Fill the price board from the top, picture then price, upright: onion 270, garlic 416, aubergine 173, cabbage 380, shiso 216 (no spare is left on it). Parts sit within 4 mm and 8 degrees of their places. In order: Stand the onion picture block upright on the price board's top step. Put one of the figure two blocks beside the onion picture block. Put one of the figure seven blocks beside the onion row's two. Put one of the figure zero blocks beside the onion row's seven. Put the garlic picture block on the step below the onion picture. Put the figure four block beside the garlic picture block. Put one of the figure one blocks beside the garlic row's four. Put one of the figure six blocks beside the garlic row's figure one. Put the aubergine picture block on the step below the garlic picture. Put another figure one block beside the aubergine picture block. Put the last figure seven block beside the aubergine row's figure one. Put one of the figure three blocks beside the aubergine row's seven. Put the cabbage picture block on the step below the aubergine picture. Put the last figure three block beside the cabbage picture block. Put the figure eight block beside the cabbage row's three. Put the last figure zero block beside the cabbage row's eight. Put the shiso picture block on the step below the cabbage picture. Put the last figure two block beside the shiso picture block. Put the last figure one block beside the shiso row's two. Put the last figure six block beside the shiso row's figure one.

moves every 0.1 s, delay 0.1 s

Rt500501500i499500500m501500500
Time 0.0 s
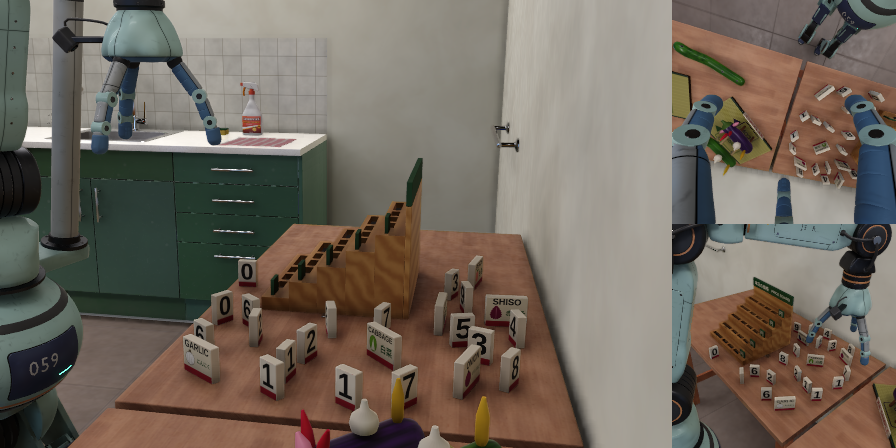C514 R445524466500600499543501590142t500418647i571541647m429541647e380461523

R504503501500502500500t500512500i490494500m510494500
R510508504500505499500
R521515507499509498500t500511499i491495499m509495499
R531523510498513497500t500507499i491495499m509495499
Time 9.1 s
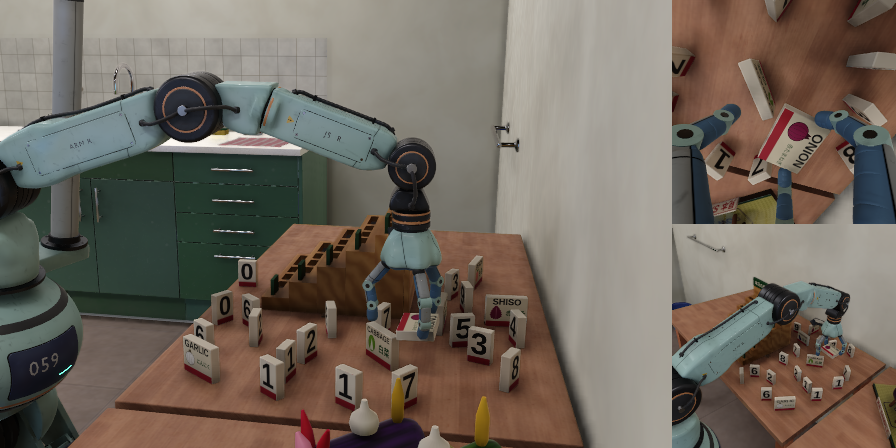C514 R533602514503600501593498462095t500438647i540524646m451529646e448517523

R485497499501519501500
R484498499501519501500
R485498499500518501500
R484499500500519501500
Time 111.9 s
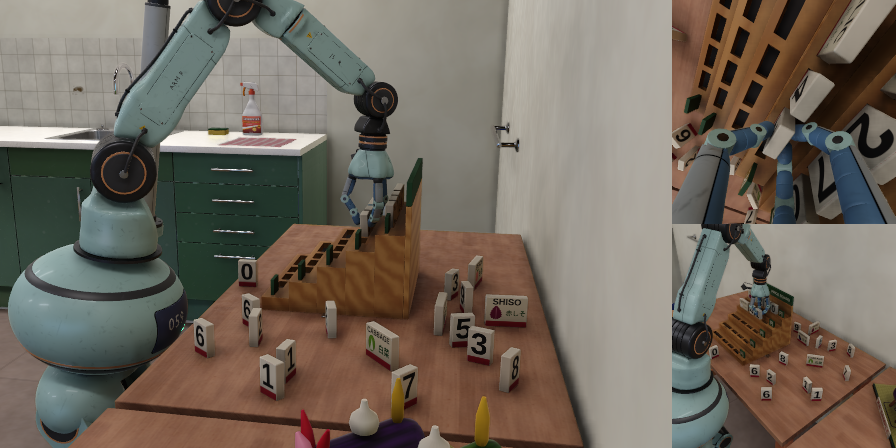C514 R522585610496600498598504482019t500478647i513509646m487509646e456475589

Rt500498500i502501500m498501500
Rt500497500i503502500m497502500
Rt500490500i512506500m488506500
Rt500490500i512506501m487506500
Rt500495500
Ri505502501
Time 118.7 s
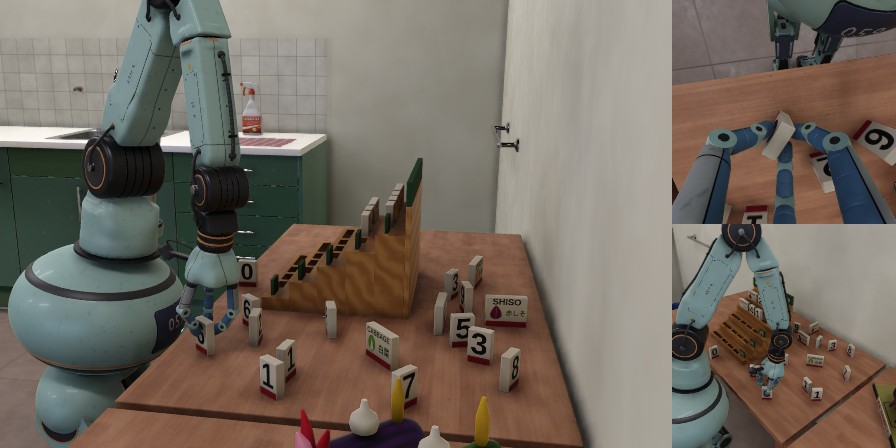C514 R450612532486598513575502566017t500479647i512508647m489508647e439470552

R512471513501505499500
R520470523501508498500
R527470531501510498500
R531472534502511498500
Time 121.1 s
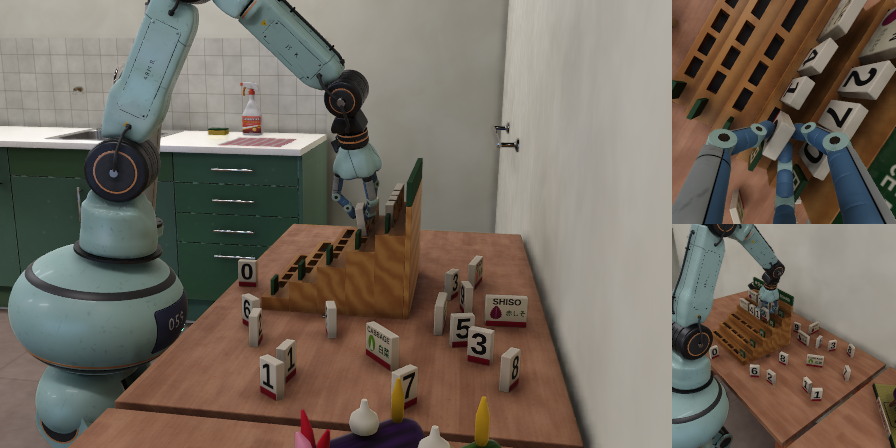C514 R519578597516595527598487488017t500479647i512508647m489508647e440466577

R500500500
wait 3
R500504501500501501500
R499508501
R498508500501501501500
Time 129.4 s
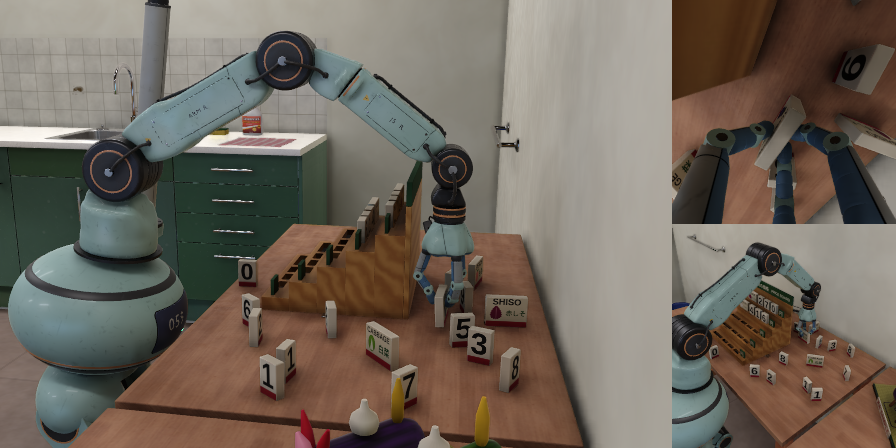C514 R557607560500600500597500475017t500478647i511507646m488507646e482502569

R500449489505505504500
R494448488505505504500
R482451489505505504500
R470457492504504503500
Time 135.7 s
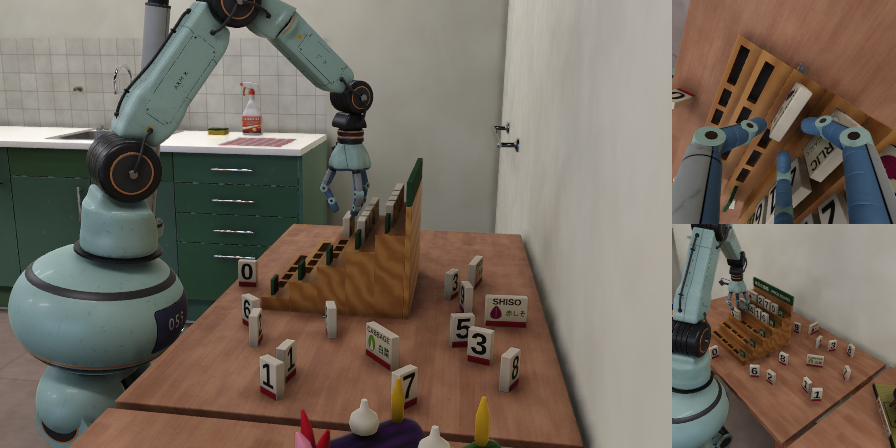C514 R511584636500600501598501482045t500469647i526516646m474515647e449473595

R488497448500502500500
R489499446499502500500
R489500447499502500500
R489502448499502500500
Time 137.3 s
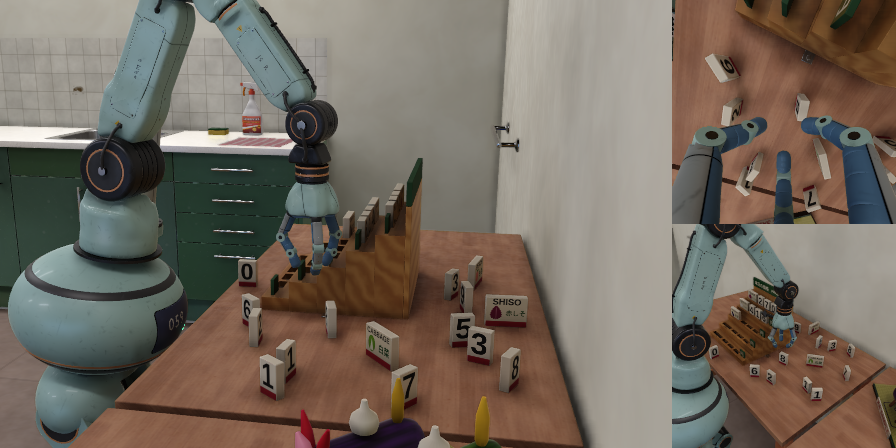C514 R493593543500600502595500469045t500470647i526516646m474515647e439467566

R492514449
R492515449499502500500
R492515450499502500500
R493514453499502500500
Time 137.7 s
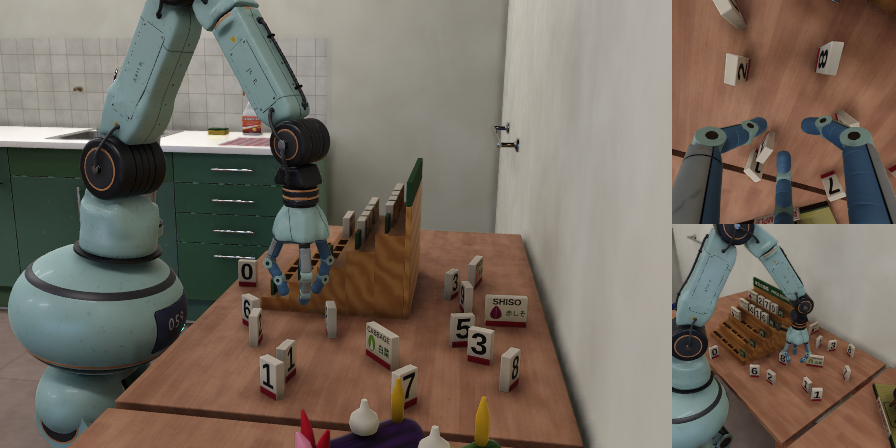C514 R489598524500600501594500466045t500470647i526516646m474515647e444471556

R494513459499502500500
R496510470
R497506480499501500500
R498503490
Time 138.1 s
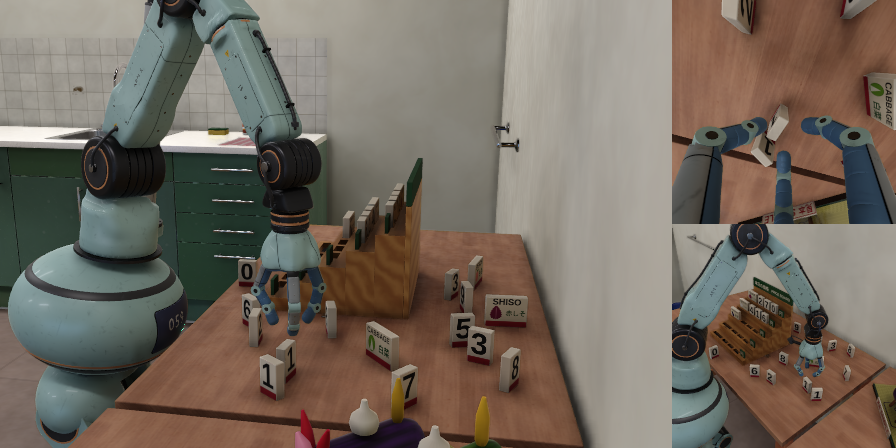C514 R486603508500600501593500464045t500470647i526516646m474515647e447475548

hold
hold
hold
hold
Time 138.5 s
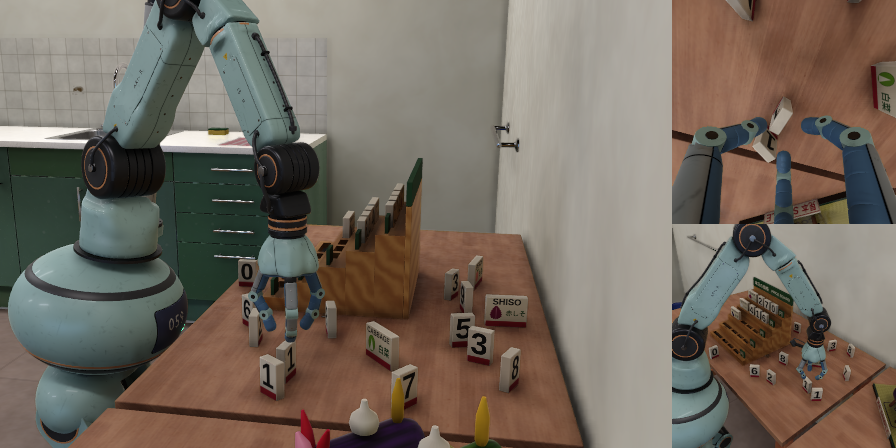C514 R486604506500600500593500464045t500470647i526516646m474515647e447476547

R501507500
R501514500500500501500
R500520500
R500522500
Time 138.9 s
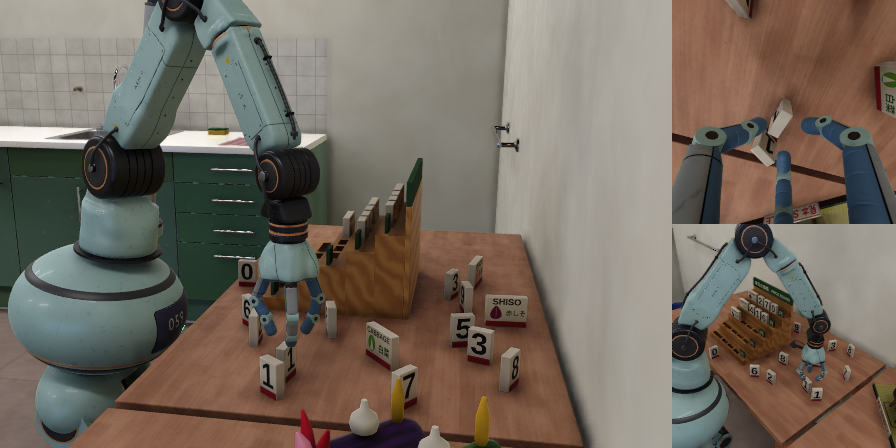C514 R486608506499600500593501464045t500470647i526516646m474515647e450478545

R500519500
R500513500
R499506500
R499502500
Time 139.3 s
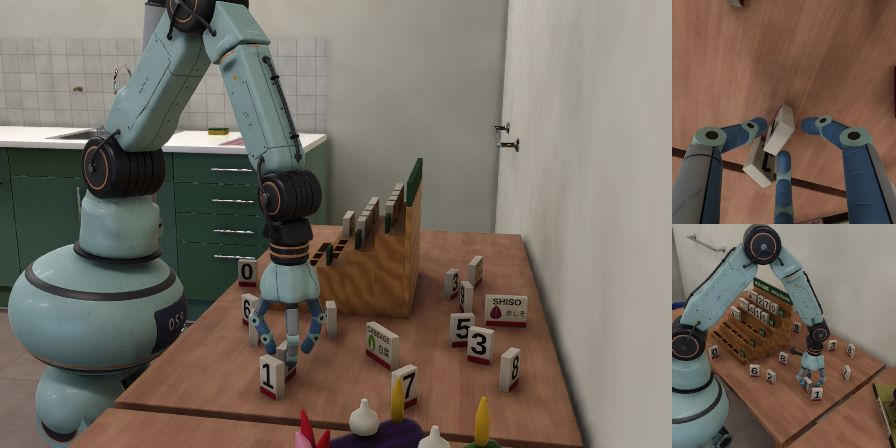C514 R486615506499600500593501464045t500470647i526516646m474515647e453481543

hold
hold
Rt500509500i492495500m508496500
Ri493496502m508496501
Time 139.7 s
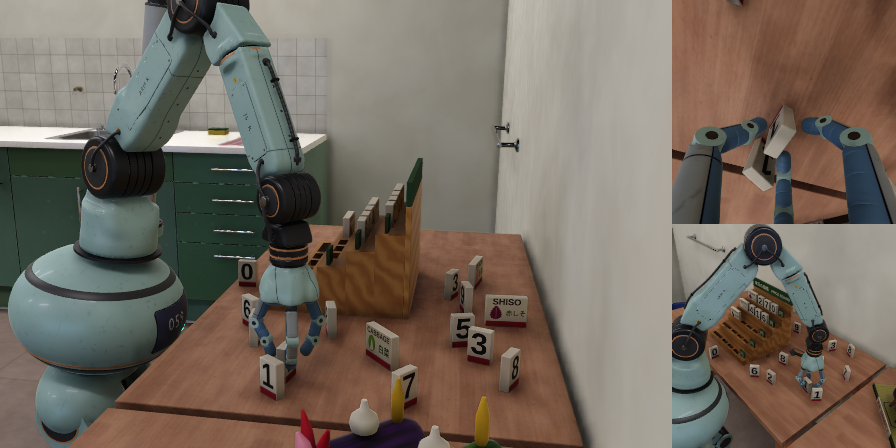C514 R486615506499600500593501464042t500471647i525515646m475514647e453481543

Rt500508500i493495502m508495501
Ri491495500m508495500
Ri493496499
Rm505497499
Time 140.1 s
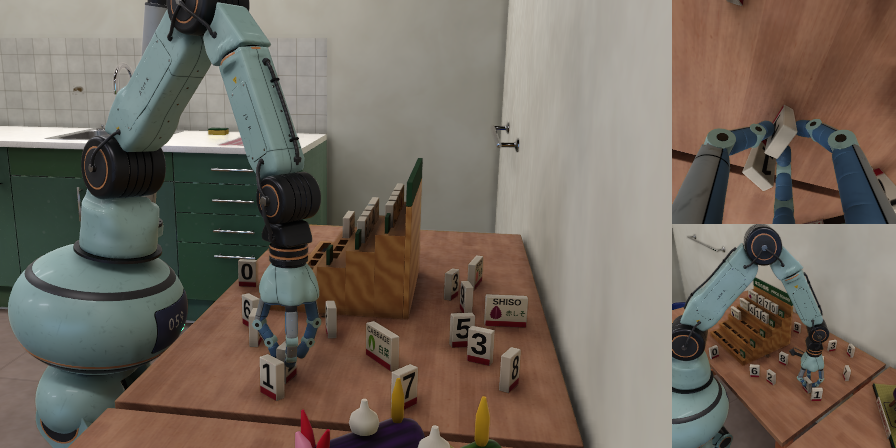C514 R486615506499600500593501464023t500478647i516510648m484509648e453481543

Ri495497498m507497497
Rt500502499i494496497m508496496
Rt500503499i493495497m509495496
Rt500504498i494495497m508495496
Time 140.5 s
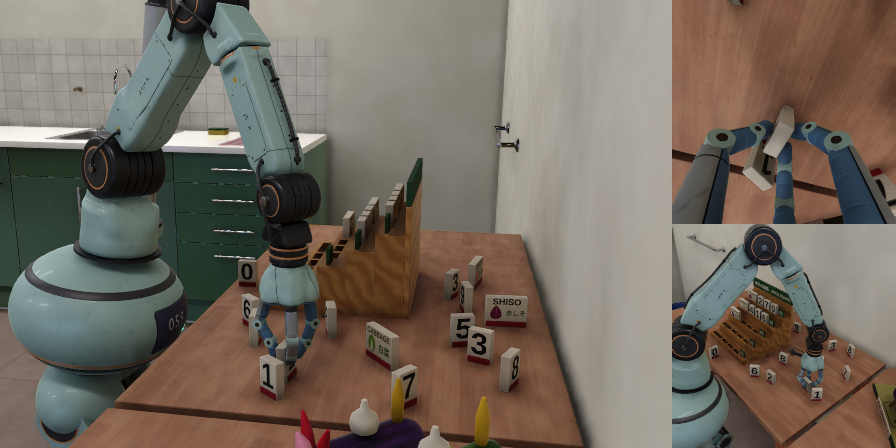C514 R486615506499600500593501464018t500478647i512507646m488508646e453481543

Rt500506497i497496498m506494497
Rt500507497i499498500m503495498
R500499500
R501492500
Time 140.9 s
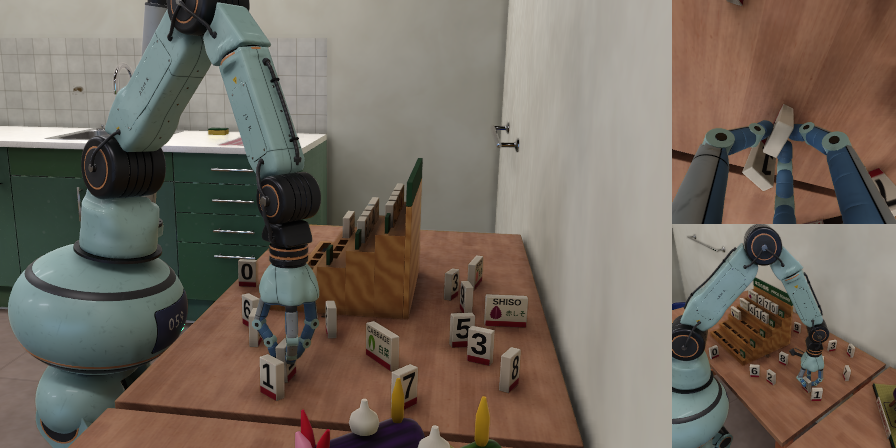C514 R486615506499600500593501464016t500478647i511506646m489508646e453481543

R501484502
R501478508
R502475517
R505473529501499499500
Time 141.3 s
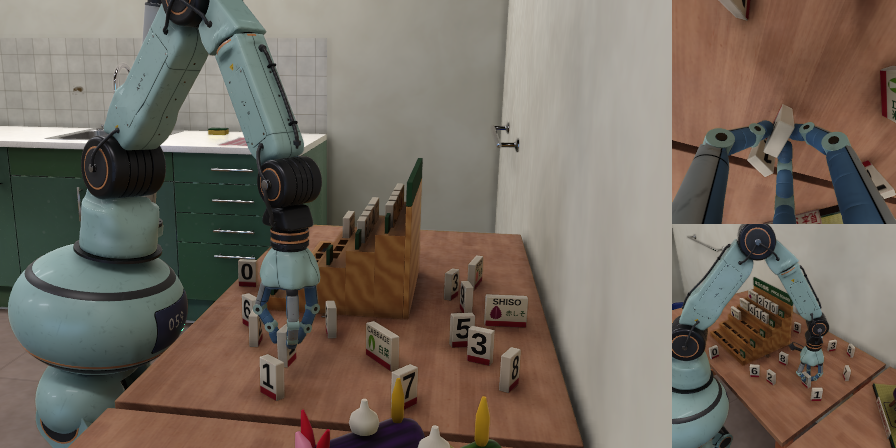C514 R487606510499600500593501464016t500478647i511506647m489508646e448476548

R507474540
R508476546501499499500
R508477547502498499500
R508477547502498499500
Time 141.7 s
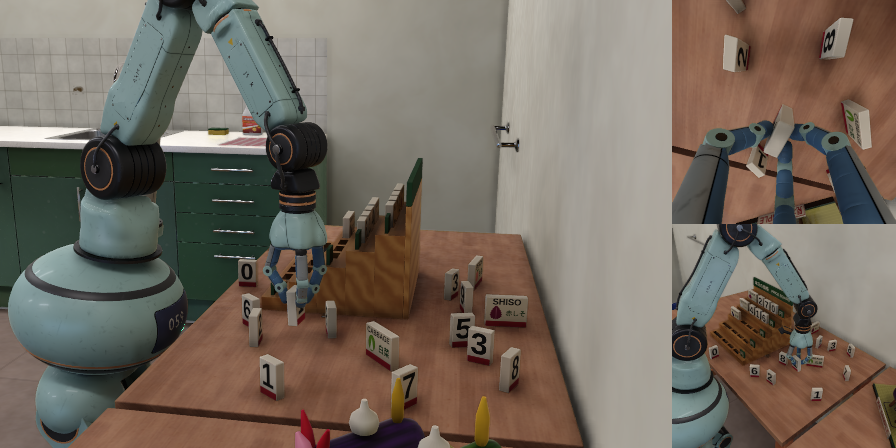C514 R490595529501600501594499466016t500478647i511506647m489508646e441469561

R508477548502498499500
R508479549502498499500
R508480548503498499500
R509480549503498499500
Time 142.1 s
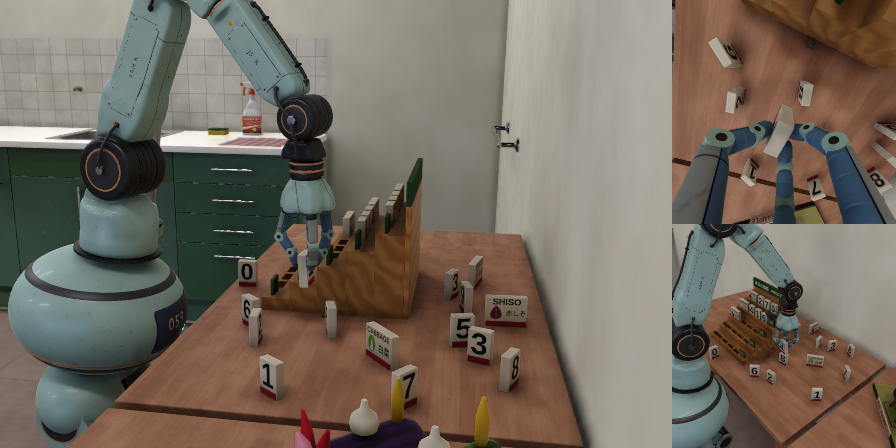C514 R494586550503600503595498469016t500478647i511506647m489508646e433464570

R509482549502498499500
R509484549502498499500
R510485551502498499500
R510490551502498499500
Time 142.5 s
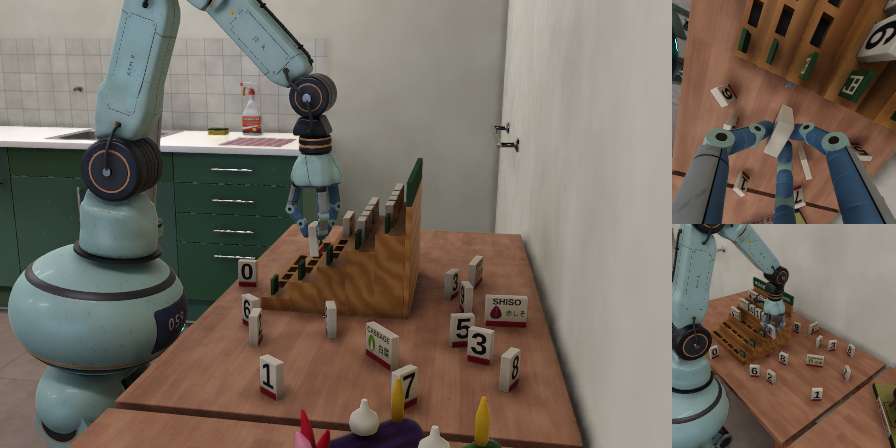C514 R498579571504600505596498471016t500478647i511506647m489508646e428462575

R510494552502498499500
R511498553503498498500
R512501552
R512503552502498499500
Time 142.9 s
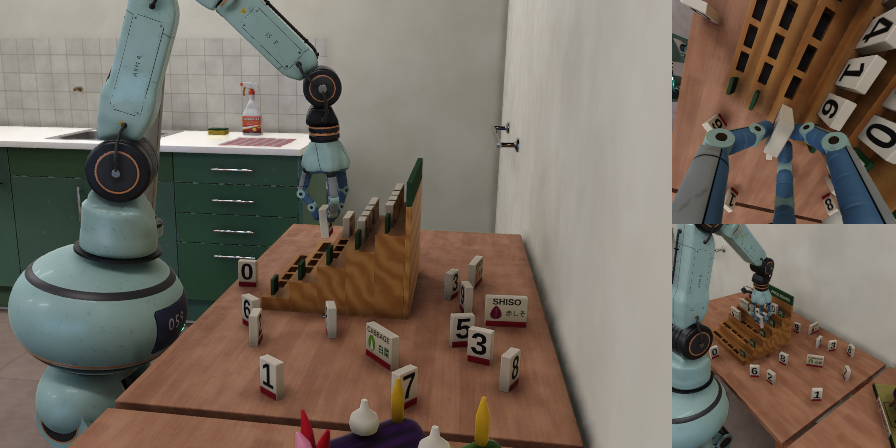C514 R503577597506600507596496474016t500478647i511506647m489508646e430463578

R512505552502498499500
R512508552502498498500
R512510549501498498500
R510512541501498499500
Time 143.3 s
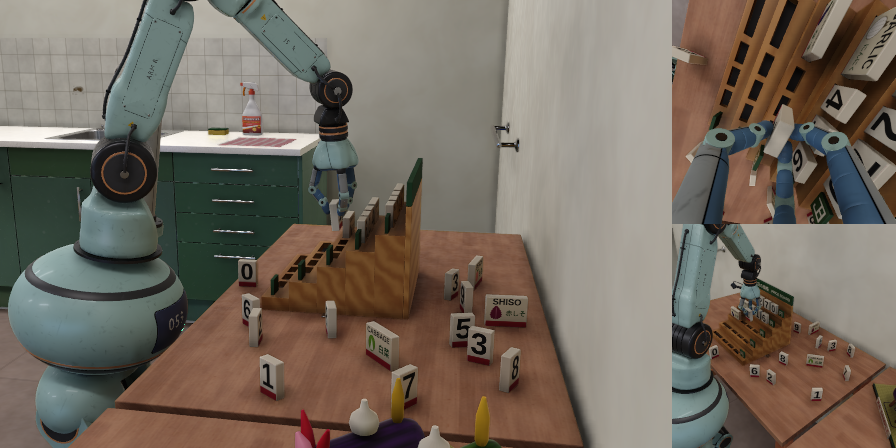C514 R508580616508599508597495476016t500478647i511506647m489508646e439466585

R508513532
R505514518
R502514507
R500509501
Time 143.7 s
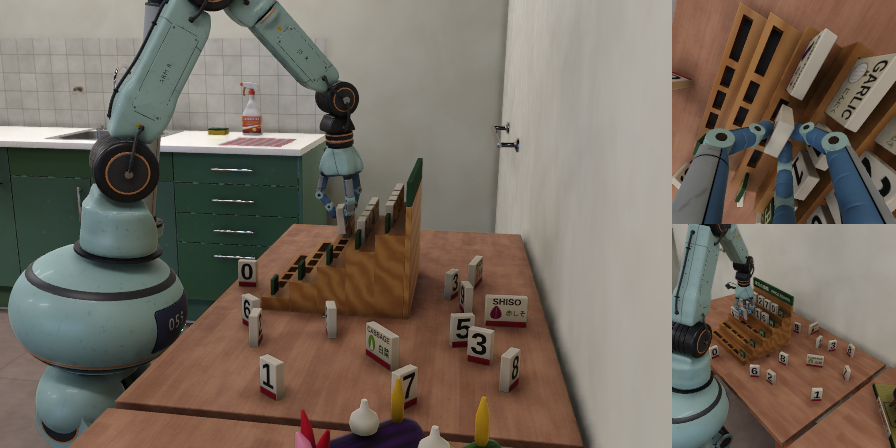C514 R510586625508599509597495477016t500478647i511506647m489508646e445469589

R500503500501500499500
hold
hold
hold
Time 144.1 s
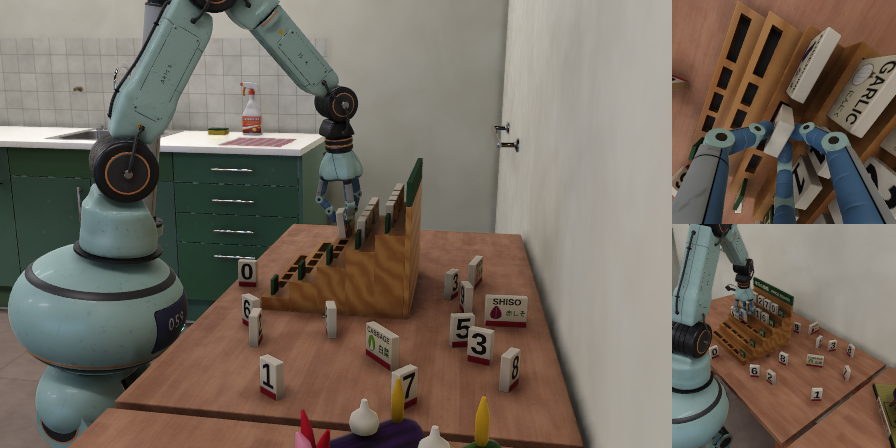C514 R510587625508599510597494477016t500478647i511506647m489508646e445469589

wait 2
R500501500502500498500
R500503500503501496500
R500505499502501497500
R500506499
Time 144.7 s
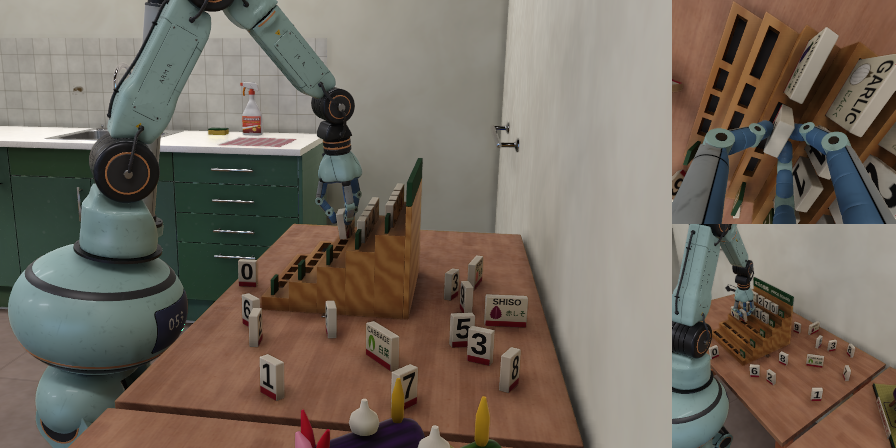C514 R510588625512599512597491476016t500478647i511506647m489508646e444469589

R499506499
R497505498
R497504498
R498504498
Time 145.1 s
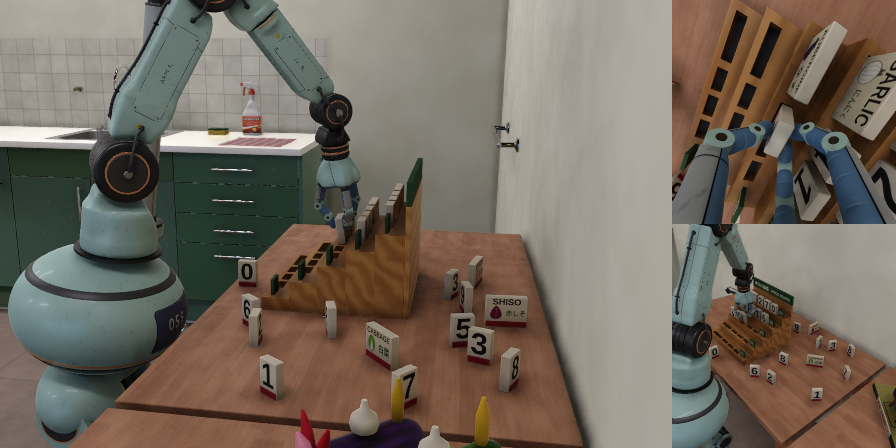C514 R509590624512598512597491476016t500478647i511506647m489508646e445469589

R500505501498500503500
R503506503495501506500
R505506504494501508500
R505505503495500508500
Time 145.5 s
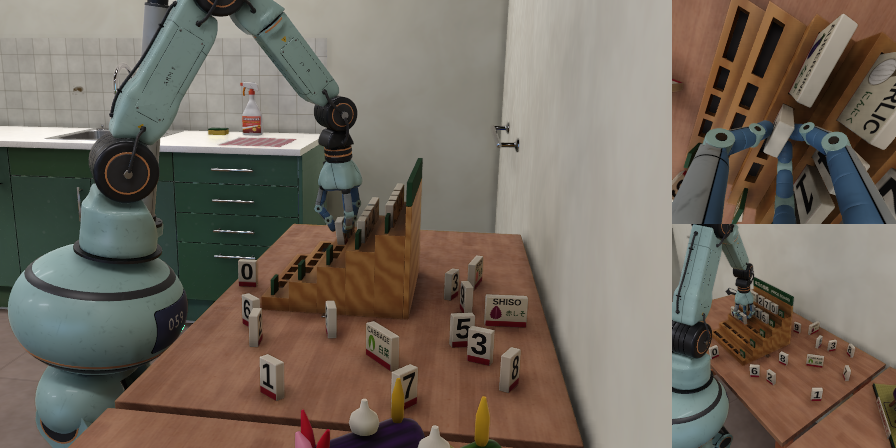C514 R510593625503600506597498476016t500478647i511507647m489508646e450472592

R504504502496500505500
R502502501498500502500
hold
hold
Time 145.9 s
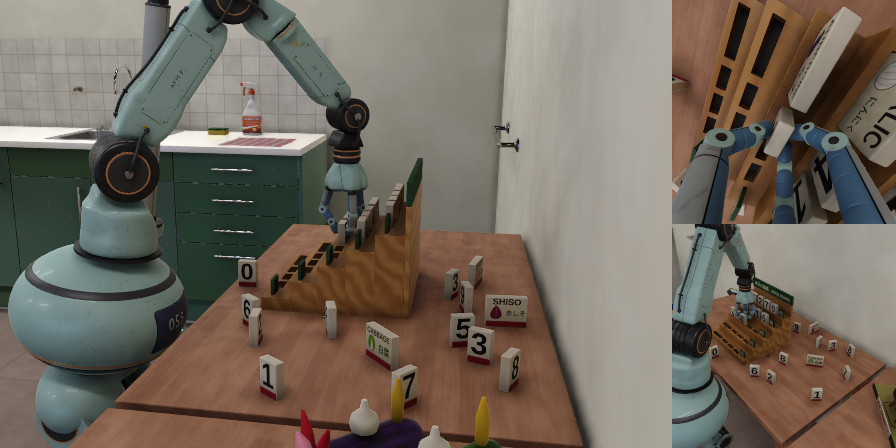C514 R511594626500600503597501476016t500478647i511507647m489508646e453474593

Rt500501500i502501500m498500500
Ri501500500m499500500
Rt500499500i501500500
R499500500t500497500i502501500m498501500
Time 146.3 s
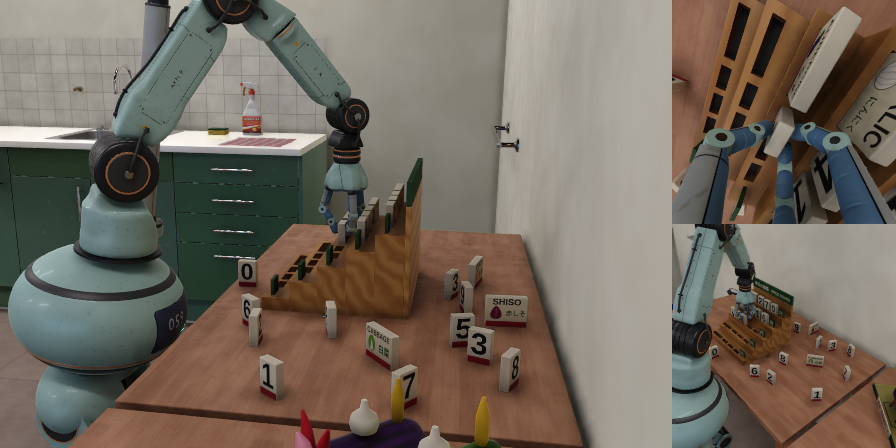C514 R511594626500600503597501476018t500477647i512507647m488509646e453474593

R499499500t500495500i505502500m496502500
R499497500t500488499i514508500m485508500
R500490500t500492499m487506500
R500483499t500498500
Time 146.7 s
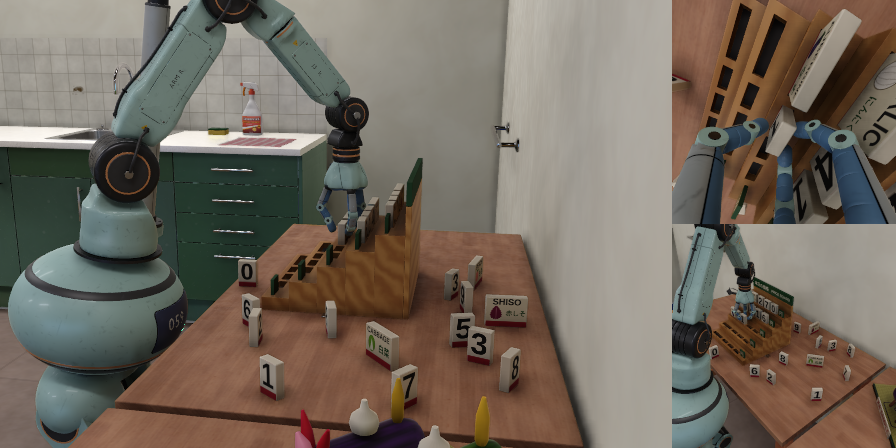C514 R511591625500600503597501476043t500467646i523514646m476514646e451473593

R498478493500501500500
R495476483500502500500i502501500
R494475468500503500500t500501500
R494477456501504500500
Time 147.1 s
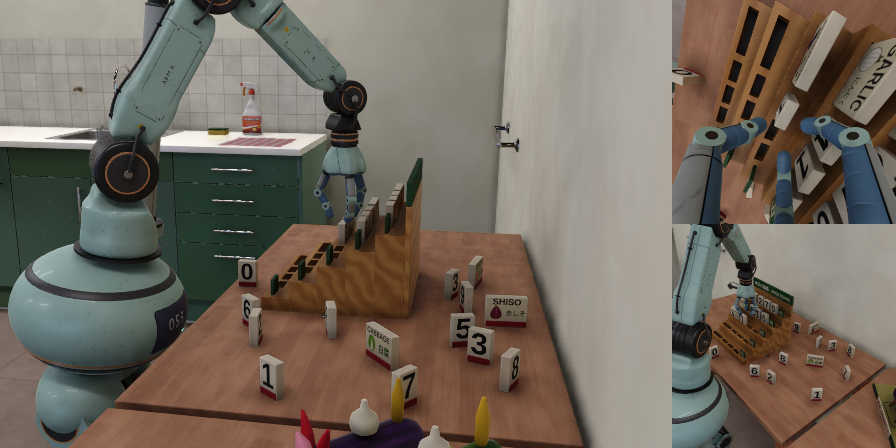C514 R509580616501600504596500472045t500469647i526515647m474515646e444469588

R498481448501505500500
R503485446500506499500
R507490447499507500500
R508495445499507500500
